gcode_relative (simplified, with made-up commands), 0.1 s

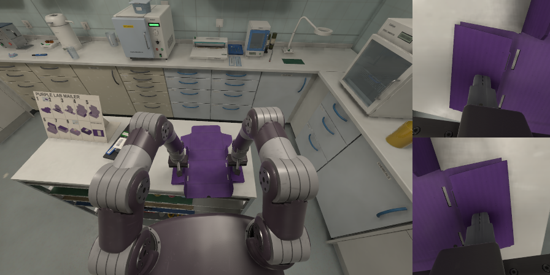R 425 -196 27, 0 -3 -100, -4 -100 3, 0. L 438 111 27, 0 4 -100, -5 -100 -4, 0. Base. Camera 20 -6 815, 63 -4 -77, -7 -100 0

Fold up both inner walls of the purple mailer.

T1 G91 G1 X-0.5 Y-0.3 Z-0.8 A0.0 B0.0 C0.0 S5.0
T2 G91 G1 X-0.5 Y-0.6 Z-1.8 A0.0 B0.0 C0.0 S5.0
